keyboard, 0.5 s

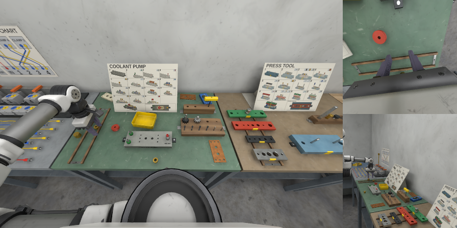R -379 486 327, 1 100 0, 7 0 -100, 46. Base. Head 0 49. Camera 575, 0 75 66, 100 0 0

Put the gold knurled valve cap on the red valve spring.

> a126 f22 w6 q12
